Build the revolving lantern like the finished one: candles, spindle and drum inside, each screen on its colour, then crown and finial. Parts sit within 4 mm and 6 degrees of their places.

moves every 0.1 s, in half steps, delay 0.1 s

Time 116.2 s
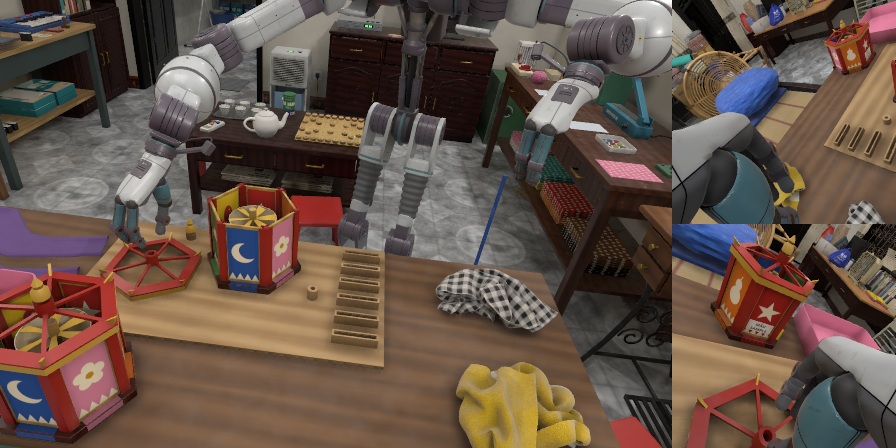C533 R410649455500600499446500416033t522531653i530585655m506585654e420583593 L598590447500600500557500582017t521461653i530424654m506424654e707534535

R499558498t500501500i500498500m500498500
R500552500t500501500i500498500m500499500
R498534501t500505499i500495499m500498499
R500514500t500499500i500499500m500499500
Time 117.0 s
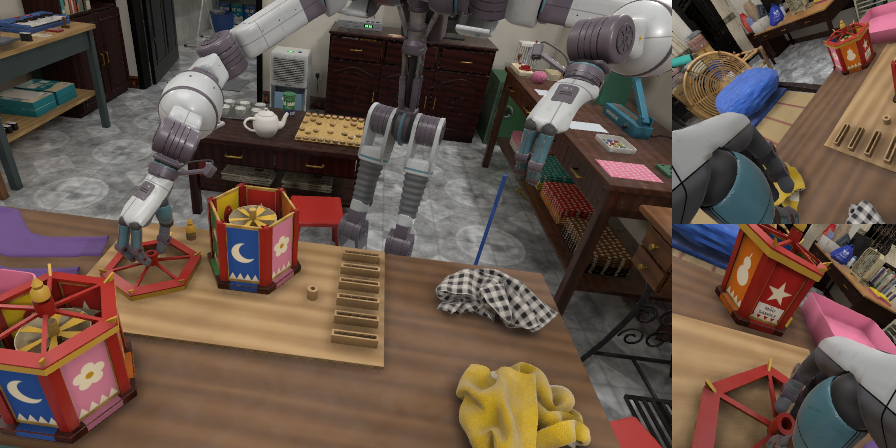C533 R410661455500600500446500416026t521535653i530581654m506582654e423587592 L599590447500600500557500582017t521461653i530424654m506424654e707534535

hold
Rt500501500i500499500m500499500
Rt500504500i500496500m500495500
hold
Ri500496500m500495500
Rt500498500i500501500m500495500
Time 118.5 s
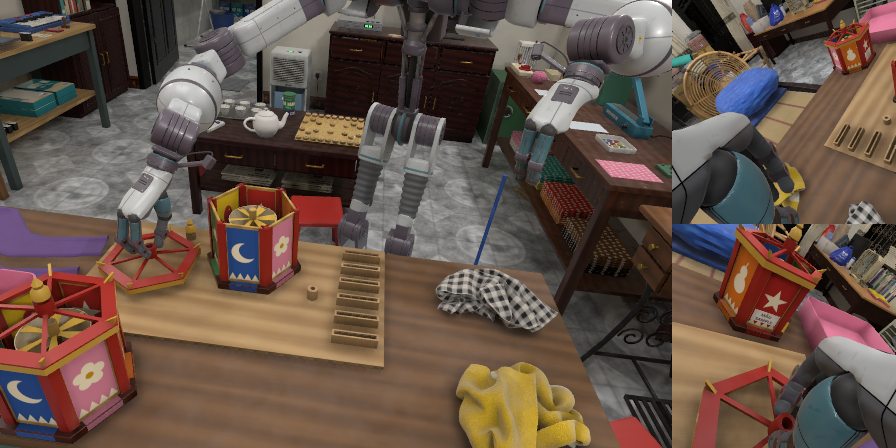C533 R411654455500600499446500416017t522540652i530577654m506576654e421584592 L598590447500600500557500582017t521461653i530424654m506424654e707534535

R501362502t501515496i500490497m500494498
R500362500t502516495i499489497
R506368499e483452492
R523394503502494499500m501494497e488466497
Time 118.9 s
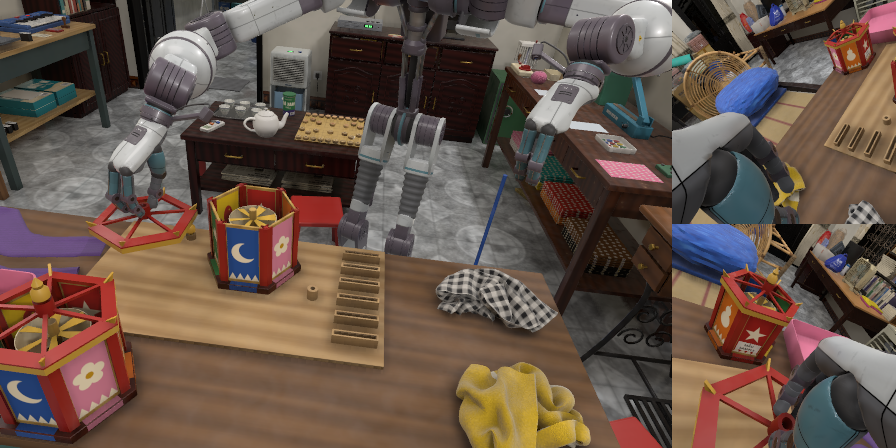C533 R411627455500600499446499416016t521540653i530576654m505576654e415573593 L598590447500600500557500582017t521461653i530424654m506424654e707534535

R551428510503486501500
R590464518503476501500
R620480522500468500500
R637492525500462500500
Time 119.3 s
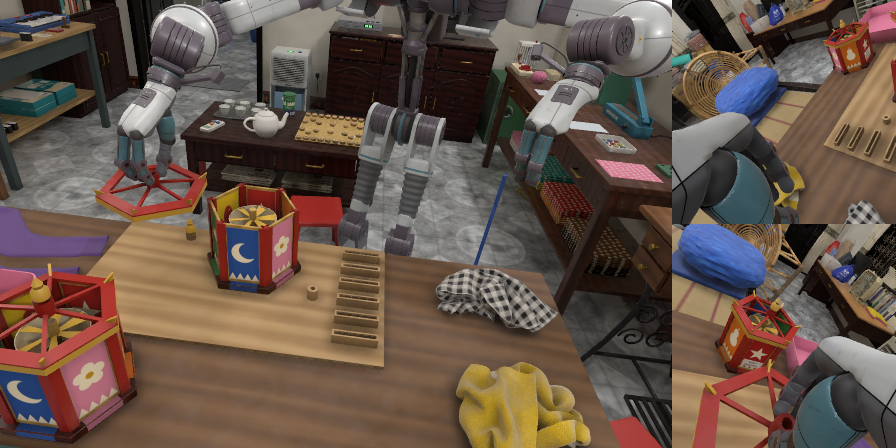C533 R420611457499600500454500411016t522540653i530577654m506576654e412568594 L598590447500600500557500582017t521461653i530424654m506424654e707535535

R640496528502462499500
R640496528501462497500
R634496524501462497500
R613508521501468497500e513518490
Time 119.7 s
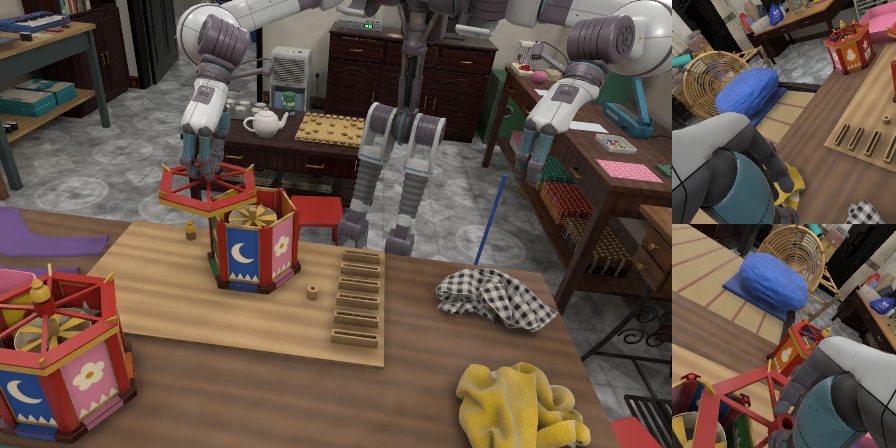C533 R448610462499600499478499402016t522540653i530577654m506576654e412570595 L599590447500600500557500582017t521461653i530424654m506424654e707534535

R584522516502476499500
R548536509
R519538502501494497500
R503526501
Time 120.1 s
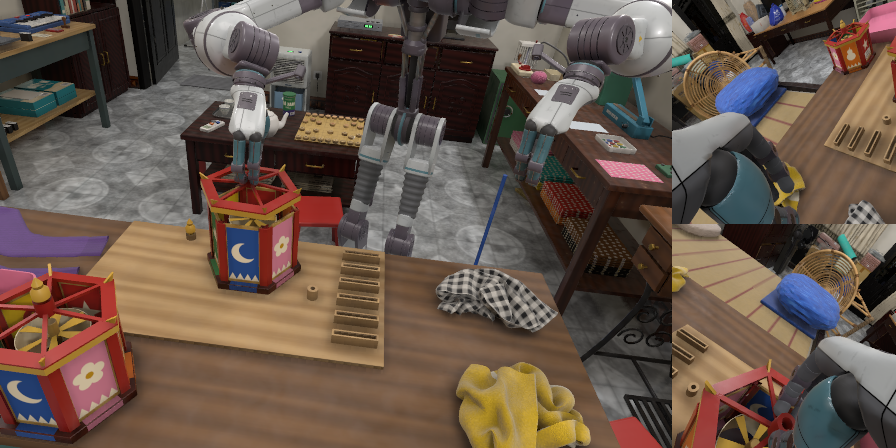C533 R466613466499600500495500400016t522540653i530577654m506576654e414573594 L599590447500600500557500582017t521461653i530424654m506424654e707534535

R498512501
hold
hold
hold
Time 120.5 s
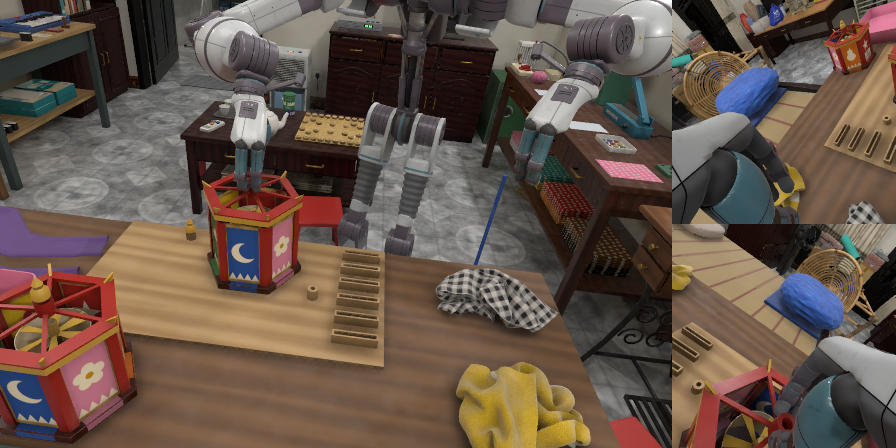C533 R466617466500600500496500400016t522540653i530577654m506576654e415575594 L598590447500600500557500582017t521461653i530424654m506424654e707534535

R497506499497502497500
R496512500494502496500
R496522500
R498524501
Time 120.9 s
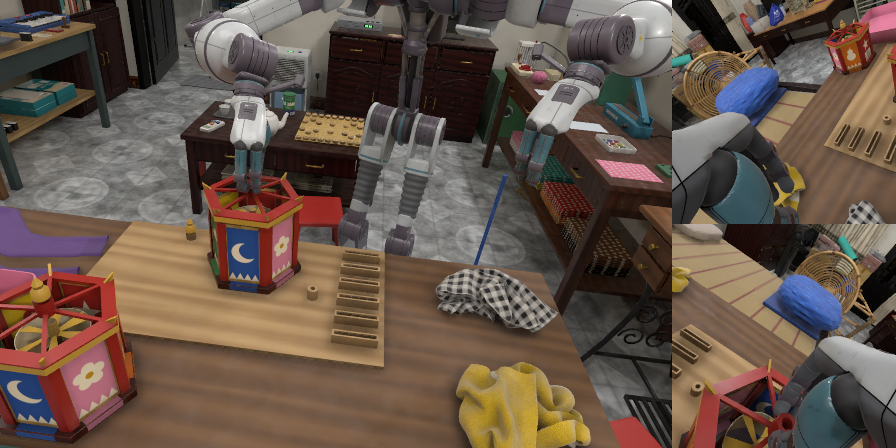C533 R466618466502600498495498400016t522540653i530577654m506576654e415576595 L599590447500600500557500582017t521461653i530424654m506424654e707534535

R500526500
R500522500
R502514499
R500506500
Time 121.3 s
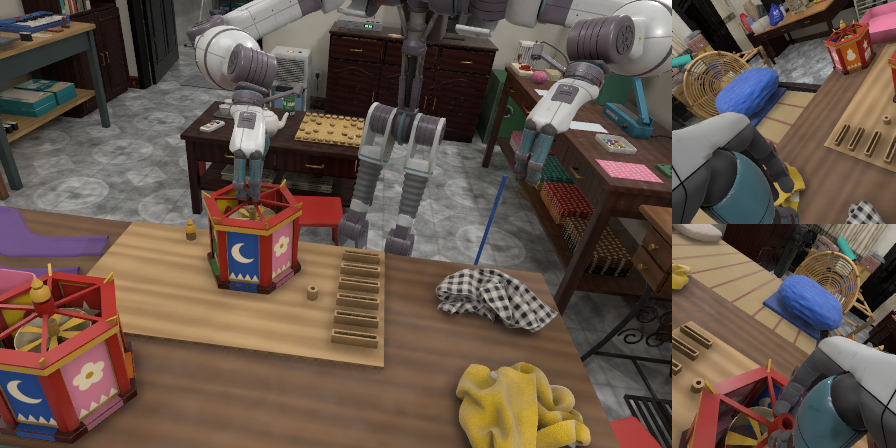C533 R465623466502600498495498400016t522540653i530576654m506576654e415578596 L599590447500600500557500582017t521461653i530424654m506424654e707534535

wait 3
Rt500508498i500495498m500497499
R500504500t499500500i500500501m500500501
Rt500499500i500501500m500501500
hold
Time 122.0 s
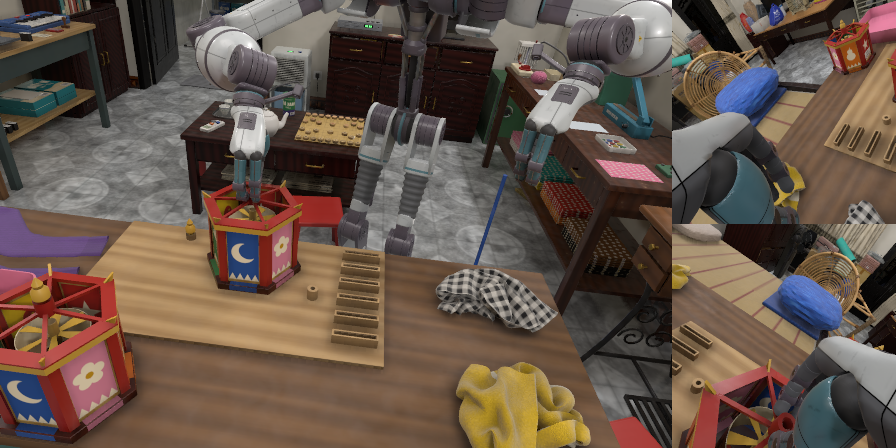C533 R465623466502600497495497400018t522539653i530578655m506577655e415578596 L599590447500600500557500582017t521461653i530424654m506424654e707534535

R500502500t500500499i500501499m500501499
R500496500t500499500m500501500
R500480500t500495500i500505500m500506500
R500460500t500494500i500506500m500507500
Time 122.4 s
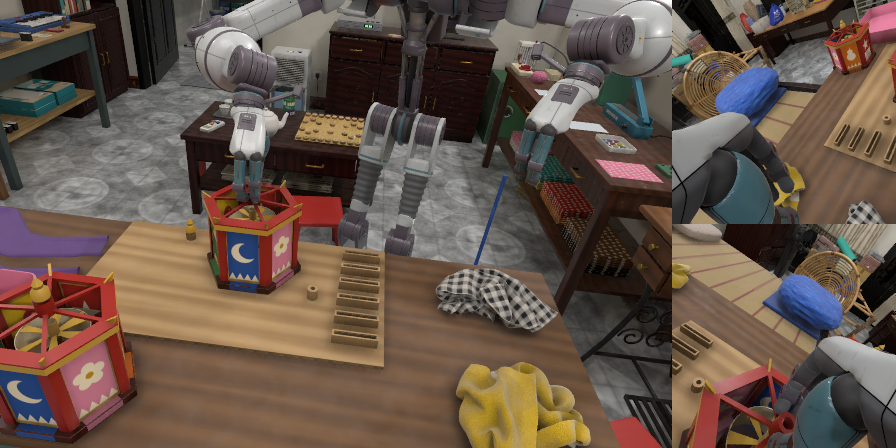C533 R465623466502600498495498400021t522537653i530579654m506578654e415578596 L598590447500600500557500582017t521461653i530424654m506424654e707534535

R496432502t500496500i500504500m500504500
R490420507500502500500
R468440517500506500500
R440478532502510499500
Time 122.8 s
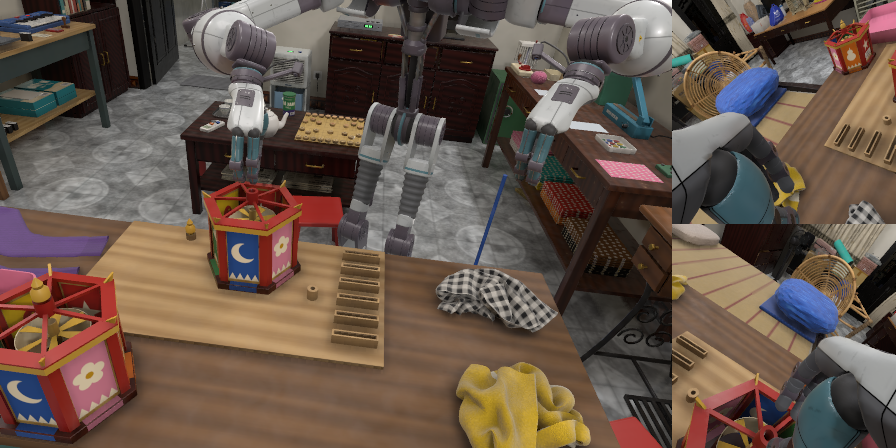C533 R464609466502600497494497400031t521532653i530584654m506584654e413573596 L599590447500600500557500582017t521461653i530424654m506424654e707534535

R406516550503516501500
R387534561503520501500
R380552564503520501500e470508588
R385564561503520501500
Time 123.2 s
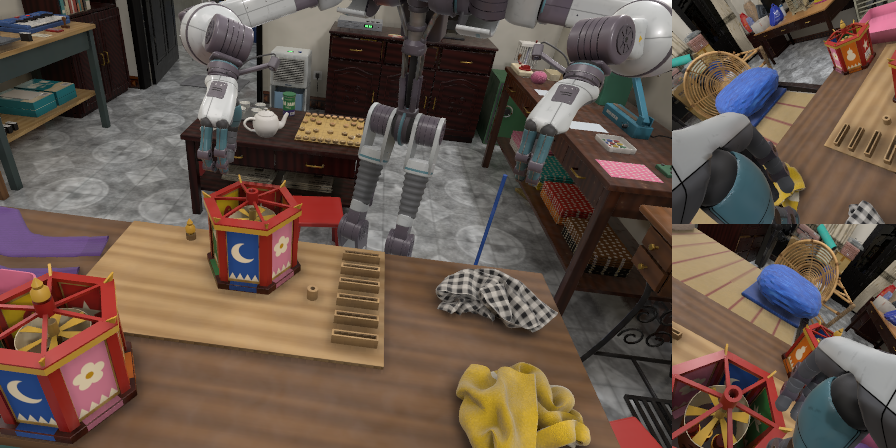C533 R445612476501600498483498402031t521532653i530584654m506584654e407570607 L598590447500600500557500582017t521461653i530424654m506424654e707534535

R400584555503518501500
R414600544503514501500
R437616531501510502500
R461616520501506502500
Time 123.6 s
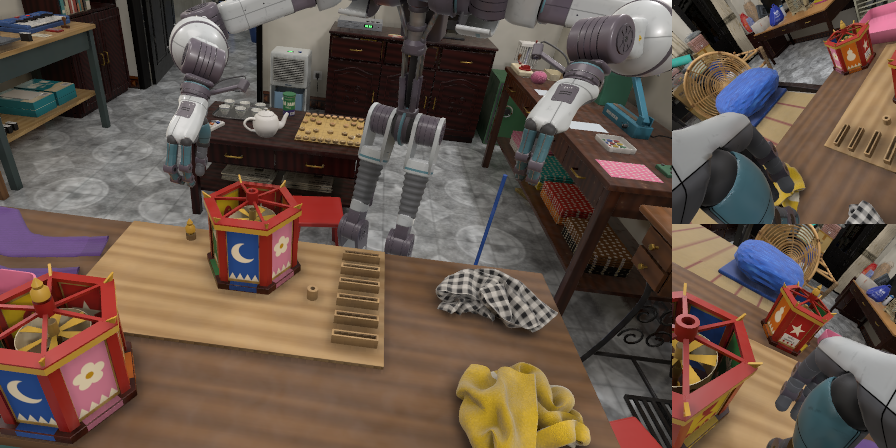C533 R426630487501600500472500404031t521532653i530584654m506584654e403573623 L599590447500600500557500582017t521461653i530424654m506424654e707534535

R483594510
R495560503
R500528500
hold
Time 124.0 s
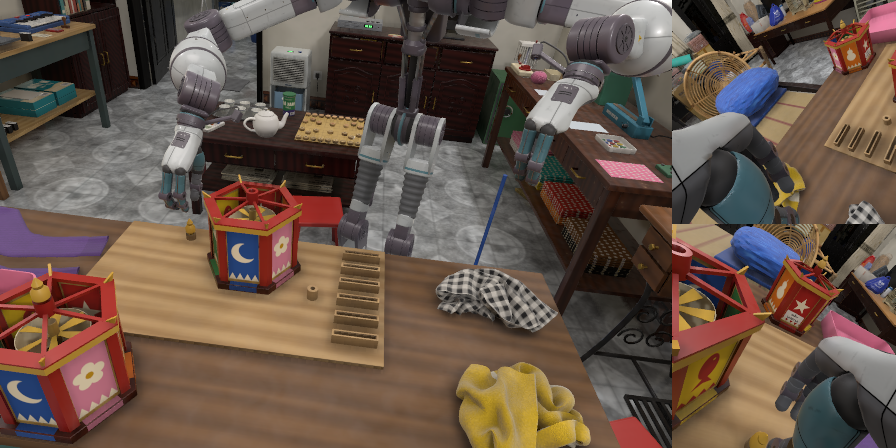C533 R422646489500600500470500404031t521532653i530584654m506584654e405579626 L598590447500600500557500582017t521461653i530424654m506424654e707534535

hold
hold
R500502500500502500500
hold
hold
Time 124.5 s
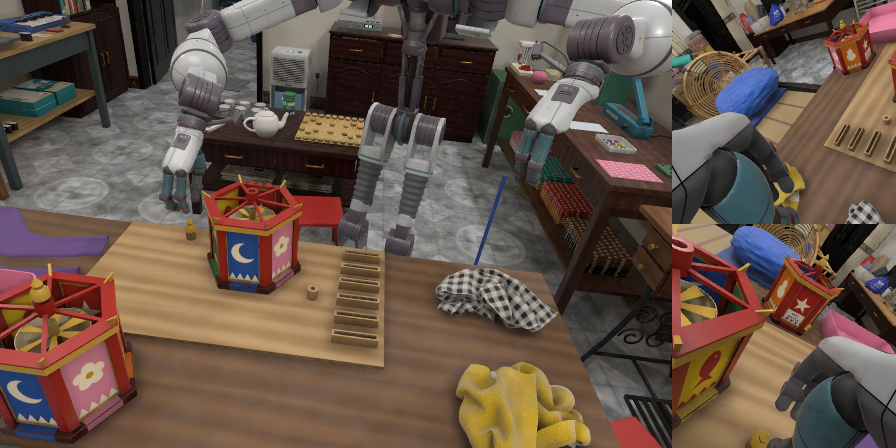C533 R422647489500600500470500405031t521532653i530584654m506584654e405580626 L598590447500600500557500582017t521461653i530424654m506424654e707534535

hold
R499516498t500502500i500498500m500498500
R500536496t500503500m500499500
R501564497t500500501i500500501
R501576497t500501500i500499500
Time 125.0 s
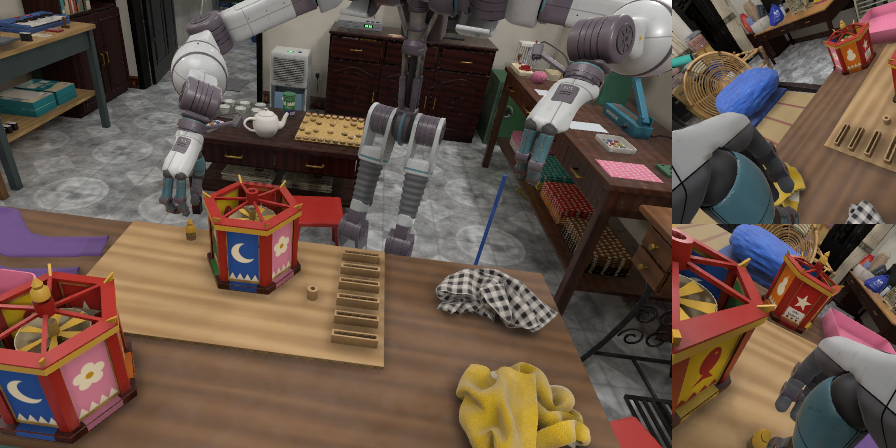C533 R422650489500600500470500405028t521534653i530582654m506582654e406581625 L599590447500600500557500582017t521461653i530424654m506424654e707534535

R500570500t501508499i500494499m500497500
R498548501t500502499i500498499m500500501
R500520500t500498500i500501500
Rt499496501m500501500
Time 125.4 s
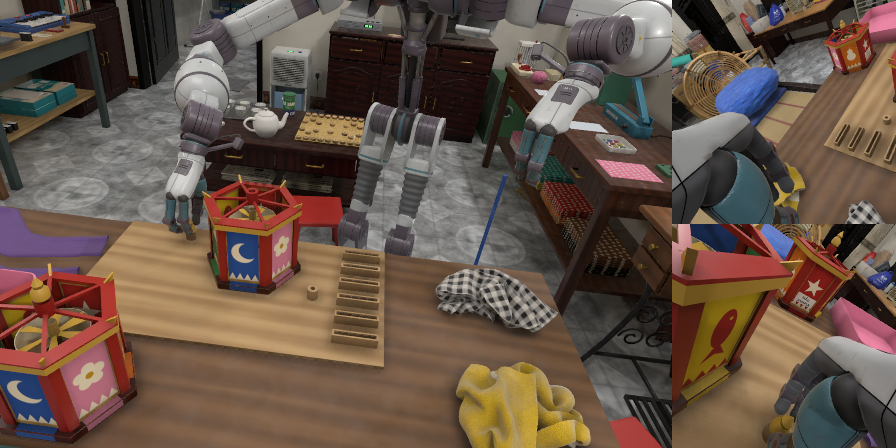C533 R422663488500600500470500405022t522538652i530579654m506581654e409586624 L598590447500600500557500582017t521461653i530424654m506424654e707534535

hold
hold
R500502500
hold
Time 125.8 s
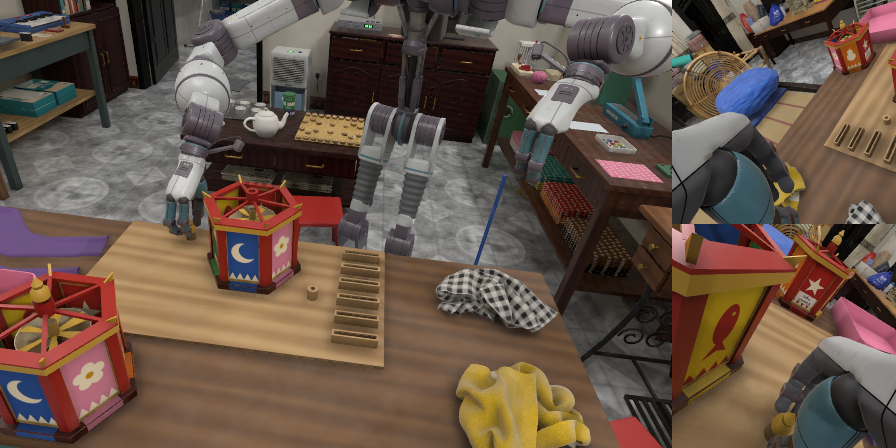C533 R422664488500600500470500405027t521534653i530581654m506582654e409586624 L599590447500600500557500582017t521461653i530424654m506424654e707534535

hold
R500500500
hold
hold
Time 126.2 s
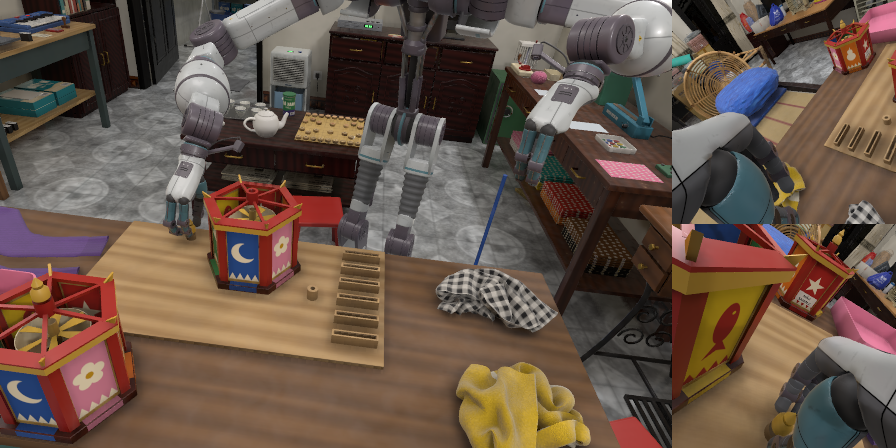C533 R422664488500600500470500405027t521534653i530581654m506582654e409586624 L598590447500600500557500582017t521461653i530424654m506424654e707534535

hold
hold
hold
hold
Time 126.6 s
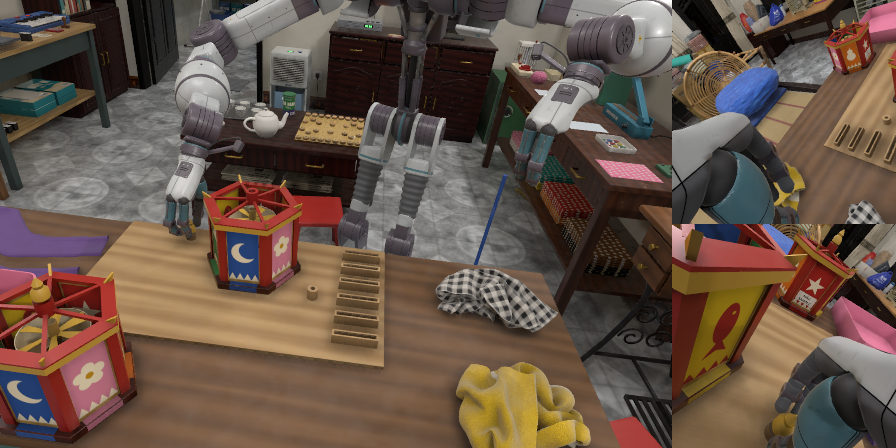C533 R422664488500600500470500405027t521534653i530581654m506582654e409587624 L598590447500600500557500582017t521461653i530424654m506424654e707534535

hold
hold
Rt500502500
Rt500505500i500497500m500496500
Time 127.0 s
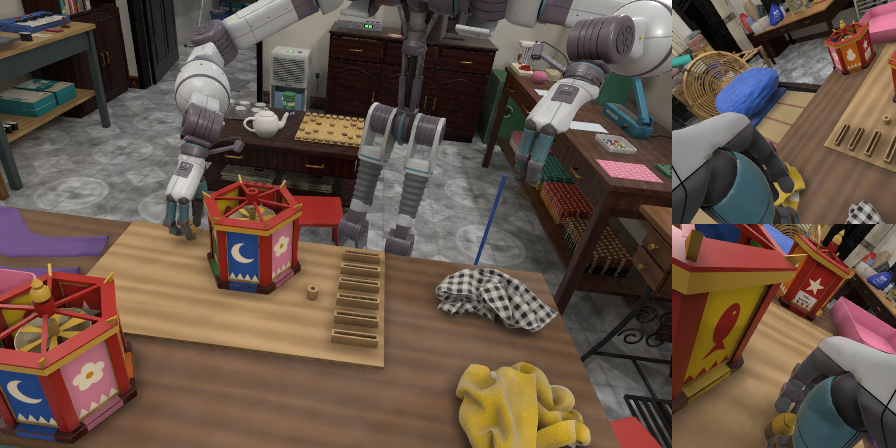C533 R422664488500600500470500405027t521534653i530581654m506582654e409587624 L598590447500600500557500582017t521461653i530424654m506424654e707534535

Rt500506500i500496500m500495500
Rt500505500i500496500m500495500
Rt500505500i500496500m500495500
Rt500499500i500501500m500495500
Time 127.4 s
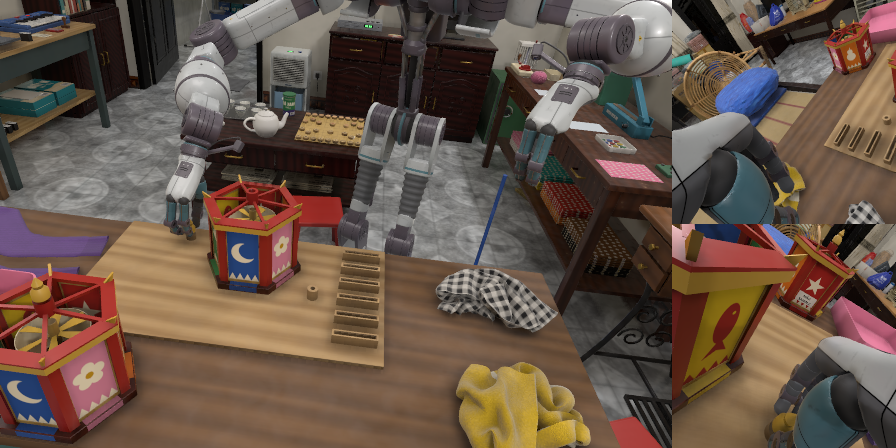C533 R422664488500600500470500405019t521539653i530579654m506577654e409587624 L598590447500600500557500582017t521461653i530424654m506424654e707534535

Rm500495500
Rt500506498i500497499m500500499
Rt501512497i500493499m500500499
hold
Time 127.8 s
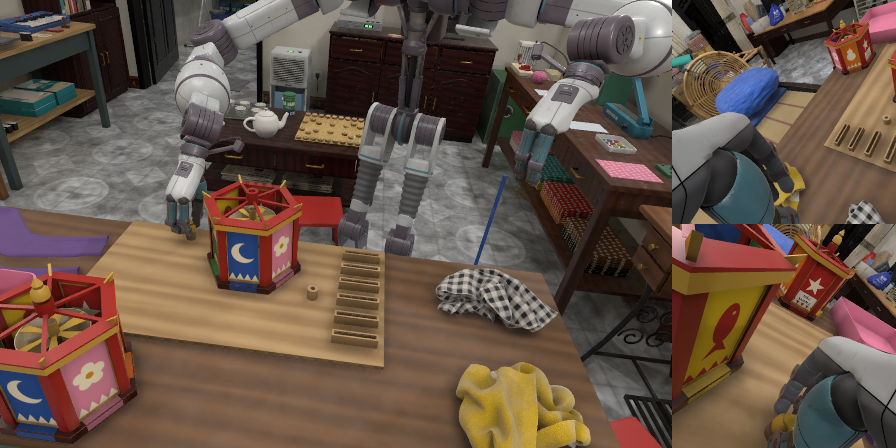C533 R422664488500600500470500405017t521539653i530578654m506573655e409587624 L598590447500600500557500582017t521461653i530424654m506424654e707534535

Rt501510498i499493498m500497499
R500490500i499492498
R500472500
R499442498t501510497
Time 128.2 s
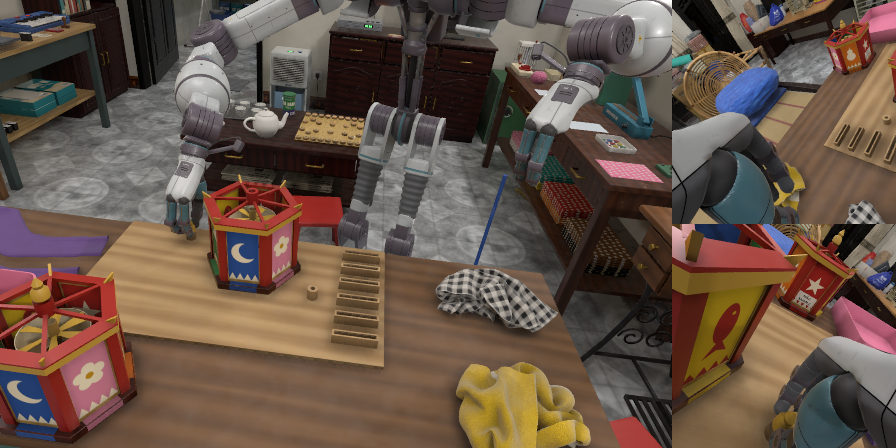C533 R422664488500600500470500405015t521541653i530578655m505574654e409586625 L598590447500600500557500582017t521461653i530424654m506424654e707534535

R501414497
R509386496500498500500
R518370492500496500500t501511497i500492497
R532362483502494499500t502512497i500491497m501497499
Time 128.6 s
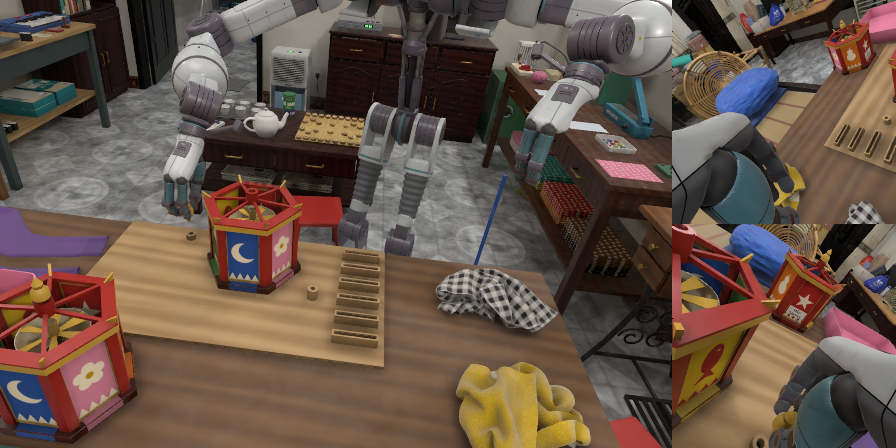C533 R423648488500600500470499405014t521541653i530578655m505574654e406580625 L598590447500600500557500582017t521461653i530424654m506424654e707534535

R542364476502492499500t502514496i500490497
R558374469502490499500
R575384461502486499500m500496498
R592400451500484500500
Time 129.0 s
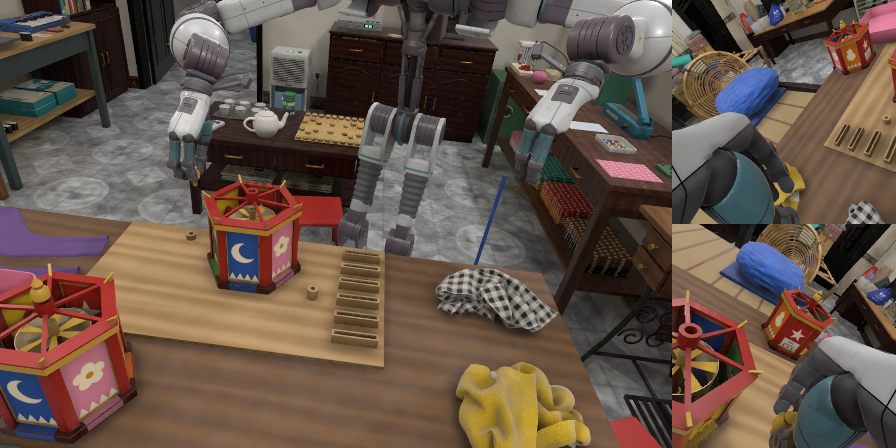C533 R431621484500600500475500403014t521541653i530578655m506574654e403571620 L598590447500600500557500582017t521461653i530424654m506424654e707534535

R602414444500482500500
R610438443502482499500
R609456441500480500500
R590494452500484500500
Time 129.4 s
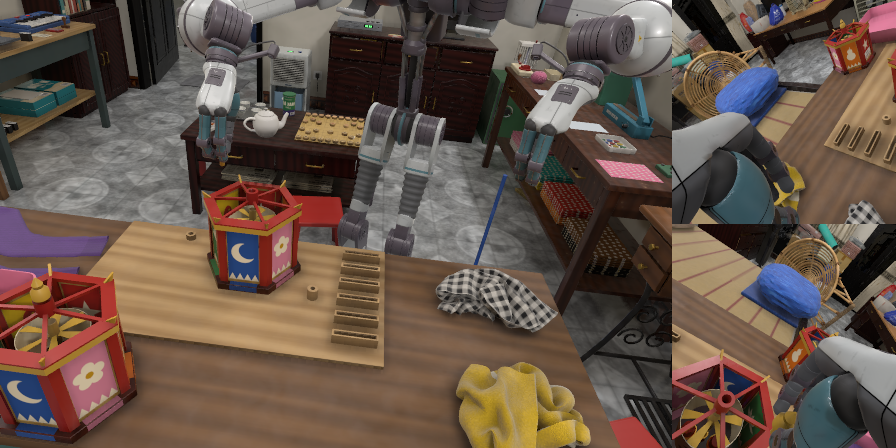C533 R450604473500600500486500401014t521541653i530578655m506574654e407567603 L598590447500600500557500582017t521461653i530424654m506424654e707534535

R566532466500488500500e533526456
R534552482
R513552494
R500532500
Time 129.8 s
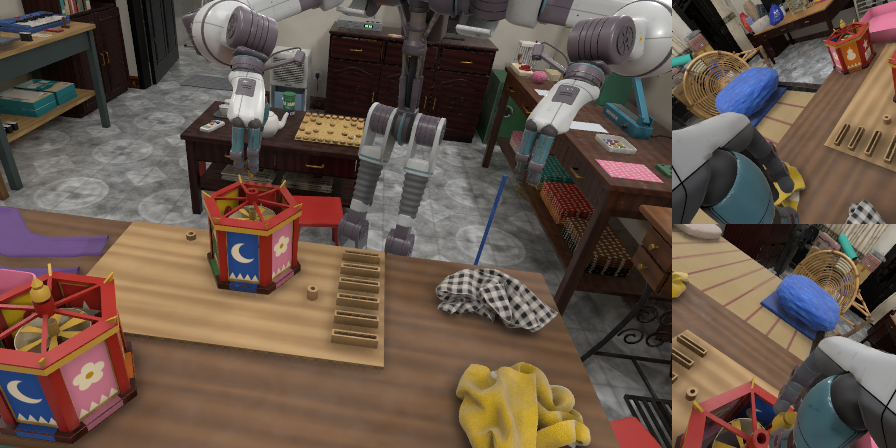C533 R465607466499600501495501400014t521541653i530578655m506574654e414571593 L599590447500600500557500582017t521461653i530424654m506424654e707534535

hold
R500502500
hold
hold
